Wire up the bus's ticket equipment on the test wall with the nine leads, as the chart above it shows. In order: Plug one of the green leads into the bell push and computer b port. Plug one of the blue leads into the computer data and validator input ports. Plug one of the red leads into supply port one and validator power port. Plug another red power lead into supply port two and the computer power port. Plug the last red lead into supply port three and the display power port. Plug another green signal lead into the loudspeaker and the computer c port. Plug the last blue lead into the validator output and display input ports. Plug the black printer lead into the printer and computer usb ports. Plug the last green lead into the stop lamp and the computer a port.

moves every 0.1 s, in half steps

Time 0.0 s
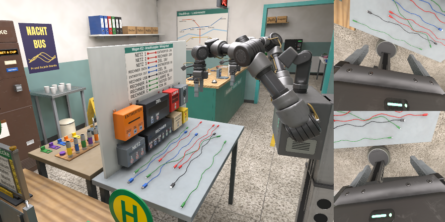C518 R613578630500600500534500594110e676512639 L545573547500600500533500594110e592516501

hold
R500496500 L500496500
R500486500e500488500 L500488500e500488500
R501474499e501474501 L501474499e497472497
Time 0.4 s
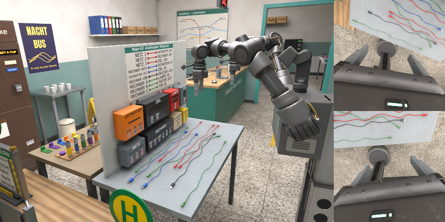C518 R613576630500600500534500594110e676511638 L545571547500600500533500594110e592515502

R501462499e500462503 L501462499e497460497
R501452499e500456497 L501452499e504456504
R500448500e500452492 L500446500e510456509
R500450500e501452493 L500448500e509458508
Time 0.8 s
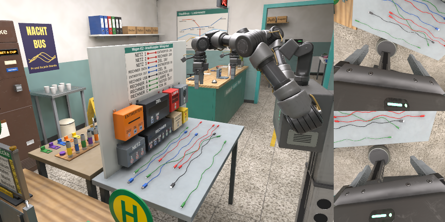C518 R613565630500600500534500594110e676502638 L545560547500600500533500594110e593506502

R500454500e500456497 L500454500e503458503
R500460500e499460501 L500460500e497458497
R499460499e499460501 L499460499e497458497
R499460499e500458500 L499460499e499460501
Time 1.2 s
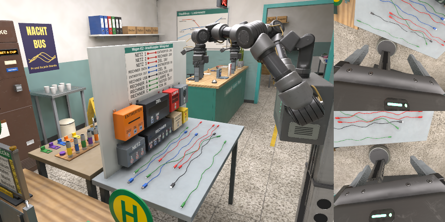C518 R613556629500600500534500594110e676492638 L545551547500600500533500594110e593497502

R500458500e500458500 L500458500e501458501
R501458499e500458500 L500458500e500458500
R501458499e500458500 L500458500e499458499
R500458500e500458500 L500458500e499458499
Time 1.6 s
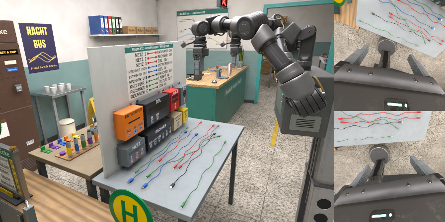C518 R613549629500600500533500594110e676483637 L545544547500600500533500594110e594489502

R500458500e499458501 L500458500e499458499
R500458500e500458500 L500458500e500458500
R500458500e500458500 L500460500e499458499
R500464500e500462506 L501464499e494458495
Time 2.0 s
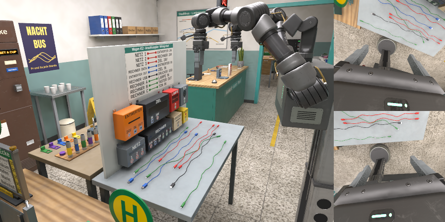C518 R613538630500600500534500594110e676474637 L545534547500600500533500594110e593479502

R501476499e499470510 L501476499e488464489
L500490500e493482493
Le499496499
hold
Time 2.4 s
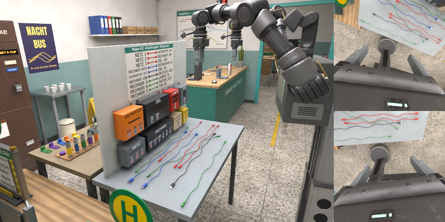C518 R613537629500600500533500594110e676471639 L545532547500600500533500594110e592475501

hold
hold
hold
R499500501 L501498499
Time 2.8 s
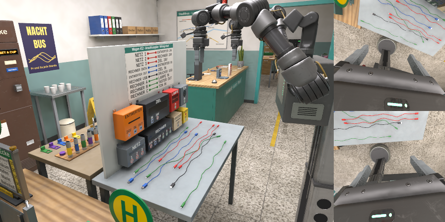C518 R613537629500600500534500594110e676471639 L545532547500600500533500594110e592475501

R495504509500496503500
R491514519499492507500
R487524529499490510500
R482532538501486514500
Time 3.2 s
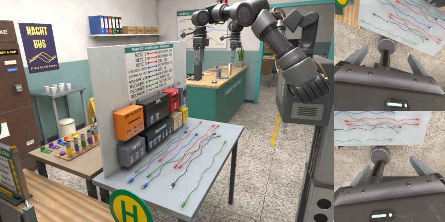C518 R611540634495600500528502596110e678473642 L545532547500600500533500594110e592475501

R477540544500484518500e519534541
R471546547498482523500e525544547
R467554549500480527500e530556554
R463562547502478531500e533568559
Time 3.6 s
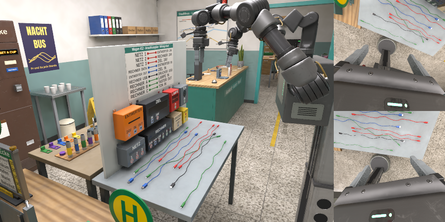C518 R605551644477597497513506599110e682483652 L545532547500600500533500594110e592475501

R457568548500480535500e536578562
R456570543499482540500e539588562
R454572539501484544500e544600561
R454572534503490548500e547612556
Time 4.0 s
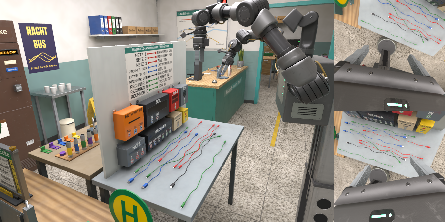C518 R595566653451587493498507600110e690501665 L545532547500600500533500594110e592475501

R456570528501496550500e548622548
R459566522503502551500e549632541
R466562517503508551500e548638530
R474558517501516550500e551644519
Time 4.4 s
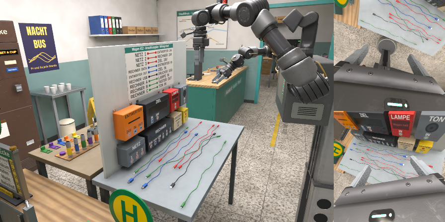C518 R587580658423564497499504600110e700527673 L545532547500600500533500594110e592475501

R482552517500524545500
R494552516499530540500
R508552515498536533500
R518554516493542526500
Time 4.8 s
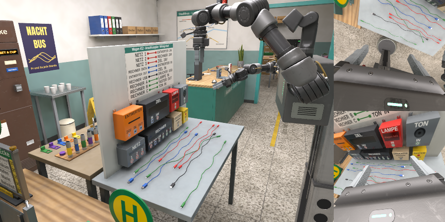C518 R587592662411542516521507597110e709557673 L545532547500600500533500594110e592475501

R529562518491546519500e532632461
R541570526492550509500e527620455
R550578534493554499500e521614449
R556586537492554490500e513606447
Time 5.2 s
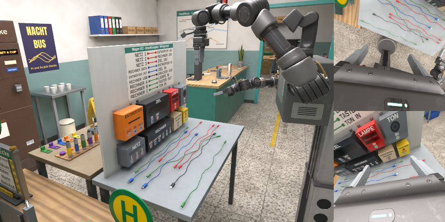C518 R596607668420540546555514582110e715583663 L545531547500600500533500594110e592475501

R561594531490550481500e509594449
R565598518487544475500e503582449
R562592502487536472500e500570452
R558584490486530474500e498560458
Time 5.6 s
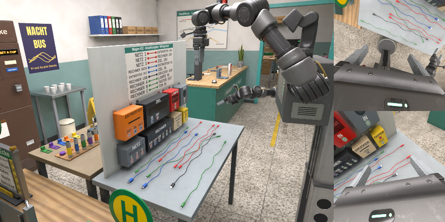C518 R609627670445557562578509561110e716600653 L545532547500600500533500594110e592475501

R550574483487524475500e494548462
R543564479487518478500e491538468
R533548478489514482500e493530475
R525534482489510488500e495522482
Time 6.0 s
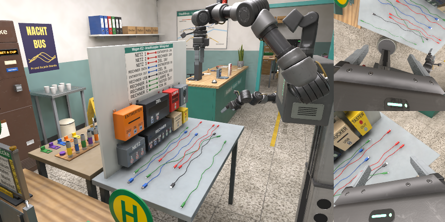C518 R618640666462569562586502550110e715609646 L545532547500600500533500594110e592475501

R514518491494506492500e498514490
R505508494
R501500499
hold
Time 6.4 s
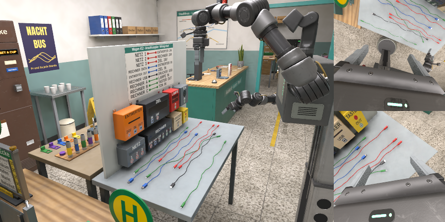C518 R619641665465571561587501549110e714611644 L545532547500600500533500594110e592475501

hold
hold
L497508497500502500500
L491520498497504500500
L483536495496508499500
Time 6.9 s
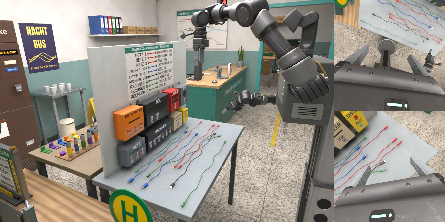C518 R619641665465571561587501549110e714611644 L544533547500600499535501594110e591476501

L476554497496512499500
L472570499494516500500
L470586497494520500500
L469598499496522502500
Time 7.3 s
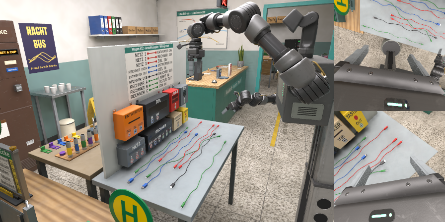C518 R619641665465571561587501549110e714611644 L539548547500600495545504589110e582482500

L470612503499524501500
L474626509501528501500
L480636514504530501500
L488640519509530502500e428584478
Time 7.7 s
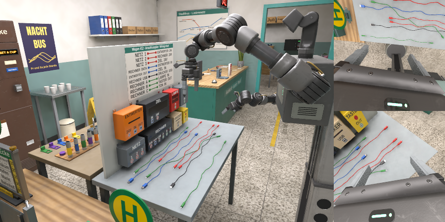C518 R619641665465571561587501549110e714611644 L533574548498600496562505579110e569494498

L497646524513530504500e426598471
L506646529519528506500e432604468
L516644533523524507500e437612462
L526636537527518508500e444620458
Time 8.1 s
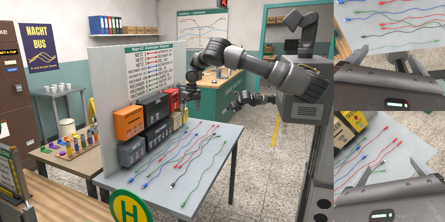C518 R619641665465571561587501549110e714611644 L534605555495600508576498565110e554516492

L532624537532512510500e452628452
L536612535535506509500e462630444
L539596532536500511500e472632445
L540582525536492511500e485636441
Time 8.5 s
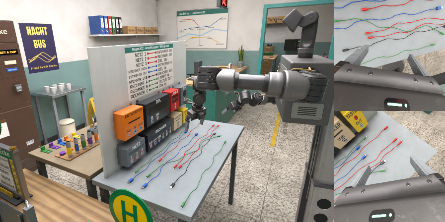C518 R619641665465571561587501549110e714611644 L541630562489594532580489559110e546544482

L535568515536484511500e497634438
L527554503535478512500e508630432
L519544488530472514500e517626430
L513534471526468513500e527618428
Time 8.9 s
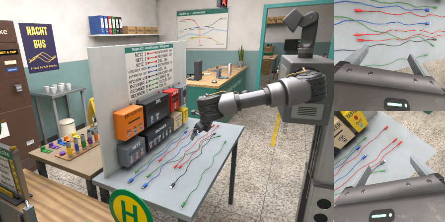C518 R619641665465571561587501549110e714611644 L547642563475583551572481567110e547571469

L506528457521464513500e534608429
L500522443515462513500e540596431
L499520432511460512500e545586432
L497518422509458511500e549578434
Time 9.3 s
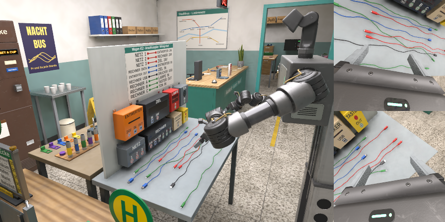C518 R619641665465571561587501549110e714611644 L548647552454573550553477582110e555592454

L498514418505460510500e549566439
L501512415499464510500e547556445
L503508419498466509500e543542452
L503506425496470507500
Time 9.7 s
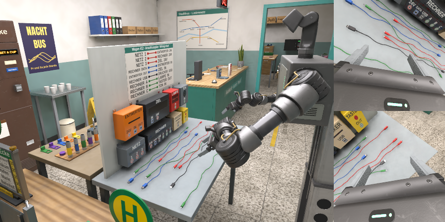C518 R619641665465571561587501549110e714611644 L548650534438569536530479593110e565605442

L503506430495474506500
L505504440496478504500
L506502452497482503500
L504502466496488502500
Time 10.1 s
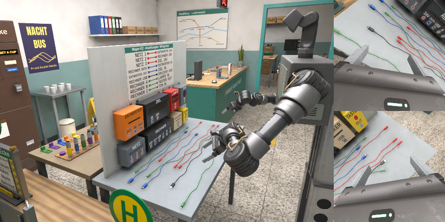C518 R619641665465571561587501549110e714611644 L549651521431568523515482597110e571609435

L502500480496492502500
hold
L500500500
hold
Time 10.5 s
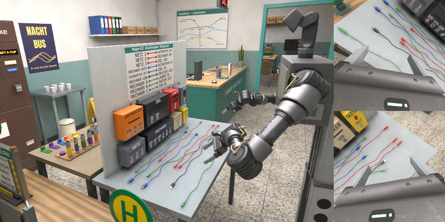C518 R619641665465571561587501549110e714611644 L549651518429568520512484598110e573610434

L500500500
hold
B500500493
B500500479
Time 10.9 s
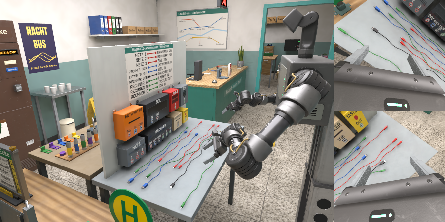C518 R620641665466571561588501548110e715611644 L549651519430568520512484598110e572610434

R501500501 B500500461
L502500504 B500500447
R504502504 B500500437
R504500501 B500500432
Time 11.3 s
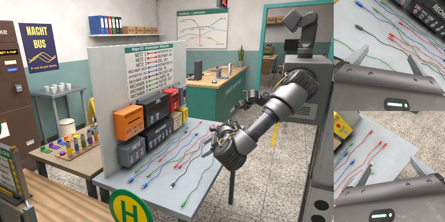C518 R643641672475571565594501535110e733611637 L551651538433568530527484595110e561610451

B500500432
L500500500 B500500433
B500500441
R500500500 B500500451
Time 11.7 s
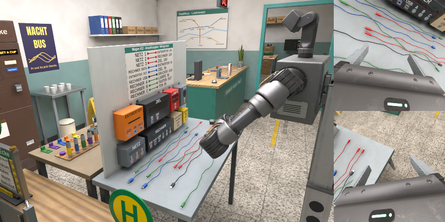C518 R674641675488571569599501516110e756611623 L558651562441568543545484588110e551610475

L499500499 B500500465
R497500500 L498500496 B500500481
B503500494
R496498499 B512500500
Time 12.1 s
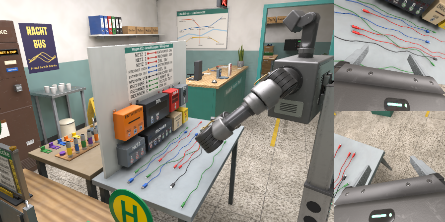C518 R685641676493571570600501509110e763611618 L561651570444568547551484585110e548610483

B525500501
B537500500
B547500500
B555500500
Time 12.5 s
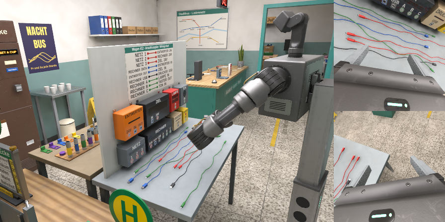C518 R674641685493571570600501509110e752611628 L551651580444568547551484585110e538610493

B561500500
L500500497 B564500499
L499500499 B563500499
B559500499
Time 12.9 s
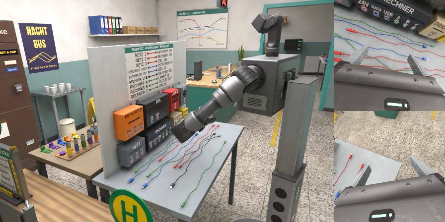C518 R655641704493571570600501509110e733611646 L531651599444568547551484585110e518610512

B554500499
B545500500
B535500500
B522500500
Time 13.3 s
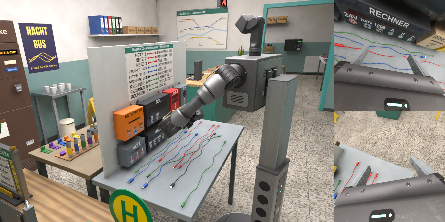C518 R640642719493571570600501509110e719611660 L516651613444568547551484585110e504610526

B509500501
B501500510
B499500527
R500498497 L501498496 B499500545
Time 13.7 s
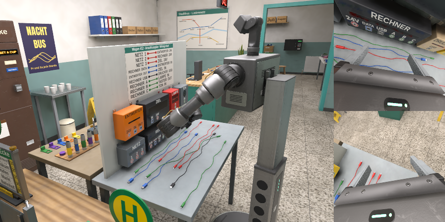C518 R634641720491571570599501512110e714611664 L514651610442568545548484586110e503610523

R492500500 L494502497 B500500557
B500500561
R496500499500498500500 B500500557
B500500547
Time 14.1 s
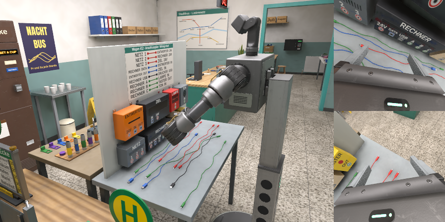C518 R605641718479571567596501530110e694611677 L505651589436568534532484593110e511610501

R507498498 B500500531
hold
R503502503500502500500 L500500506
hold
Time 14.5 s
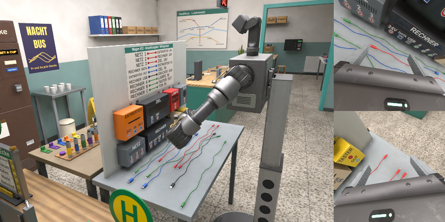C518 R597641716475571566594501535110e688611681 L505651582434568531527484595110e515610495

hold
hold
hold
hold
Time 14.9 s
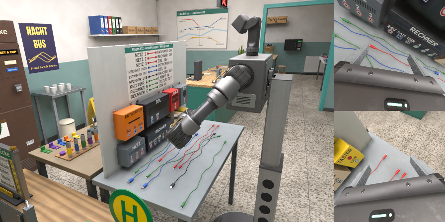C518 R597641716475571566594501534110e688610681 L505651583434568531527484595110e514610496

hold
R497502500500500500466 L496502499500498500466
R484508497497504500500 L482506484498490496500
R470516492493510499500 L464512465498478490500
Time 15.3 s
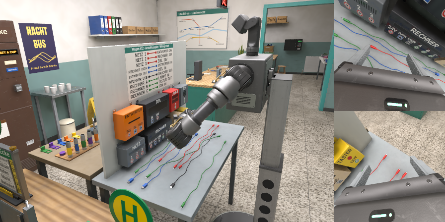C518 R596642716476572566594501533103e686611682 L503651582433569529524484596094e516611494

R454526485490514499500 L452518452498470487500
R441530482489516498500 L443520446498468487500
R435534482489518498500 L442518448498468487500
R432536482486520498500 L443518449498466487500
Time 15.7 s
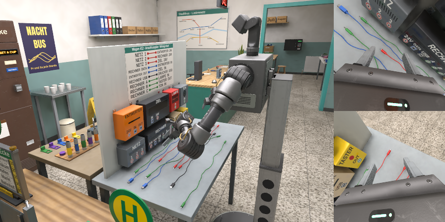C518 R586647713483576563597502523076e670619682 L494655572436575515504484599076e530622488

R435536482486518498500 L446518449498466487500
R435536479486518498500 L446518446496466486500
R435534479489518498500 L446518446496466486500
R432534480487518499500 L445518448498466487500
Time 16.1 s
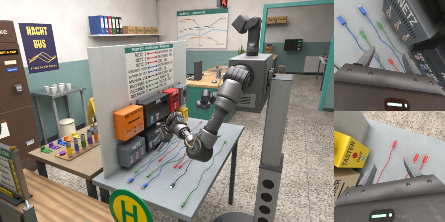C518 R572655710493582557600502509076e650625678 L482659561443582498478488597076e540629492

R434534481487518499500 L446518449497466489500
R435534479487518499500 L448518450495466488500
R437534481487520499500 L448518450496466486500
R439536481487520499500 L449518452498468487500
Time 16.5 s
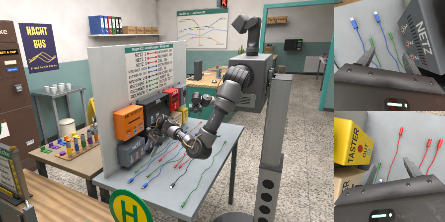C518 R558662706501587549600502495076e632627673 L470663551453587483454493589076e539630498

R452542484490522499500 L455522454497466489500
R468546490493524499500 L460528458498466490500
R486550495497526500500 L474540472500466494500
R497548497499524501500 L489550485500466497500
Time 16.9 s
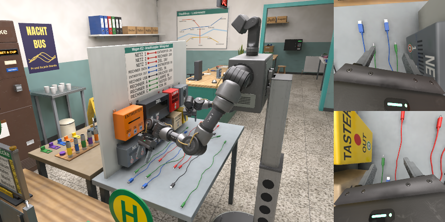C518 R549672703510590542598500478076e620626669 L461669541467590471433499575076e534627503

R503542500500522500500 L498552493499468499500
R503532500500516500500 L503546497500476500500
R501518499501510501500 L500526500501486501500
hold
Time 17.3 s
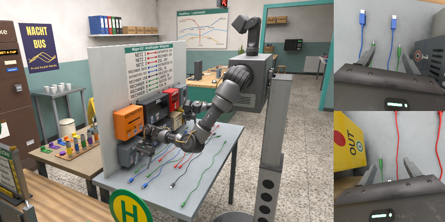C518 R549680703516590541593500464076e617626667 L460680540475590465419500559076e532626507

R501498499500500500500 L500500500
L503500500
hold
hold
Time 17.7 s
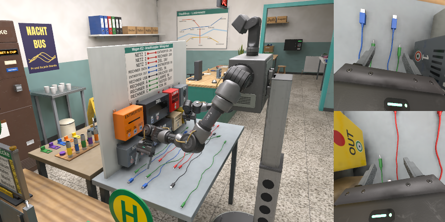C518 R549680703516590541593500463076e617626667 L460680540474590465419500559076e532626507

R494514500500512500500 L496506502499494499500
R492528500499522501500 L495514503499488499500
R490534499499520501500 L490520505500486500500
R496532499500510500500 L490520505500486500500
